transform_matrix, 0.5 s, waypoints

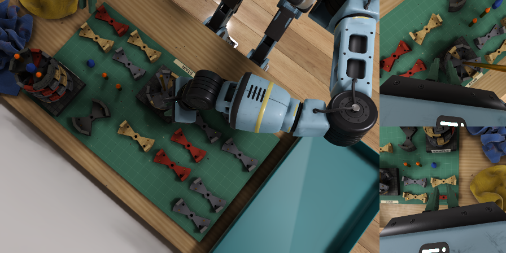R 481 -289 160, 42 9 -90, 20 -98 0, 18. L 551 55 98, 27 -35 -90, -78 -62 0, 18. Base. Camera 689 250 1080, -14 -12 -98, -63 77 -1
right matrix: 0.883 0.200 0.425 0.481 0.180 -0.980 0.087 -0.289 0.433 0.000 -0.901 0.160; gripper: 0.018
left matrix: 0.562 -0.781 0.274 0.551 -0.699 -0.625 -0.348 0.055 0.443 0.004 -0.896 0.098; gripper: 0.018
base: 0.000 0.000 0.000

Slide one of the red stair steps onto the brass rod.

right matrix: 0.883 0.200 0.424 0.481 0.181 -0.980 0.086 -0.289 0.433 0.001 -0.901 0.160
left matrix: 0.865 -0.288 0.411 0.580 -0.259 -0.958 -0.127 0.196 0.430 0.004 -0.903 0.076
